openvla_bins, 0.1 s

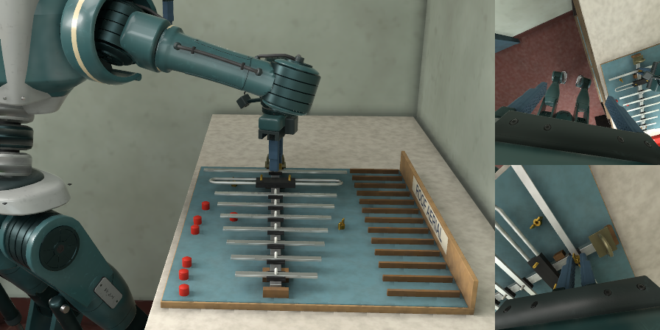R 63 -2 1486, 0 94 34, 33 -32 89, 11. L -227 -315 1519, 0 94 34, 82 20 -54, 110. Base. Camera 564, 0 -94 -34

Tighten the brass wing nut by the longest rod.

128 128 128 128 168 143 0 128 128 128 128 128 128 255 128 128 128
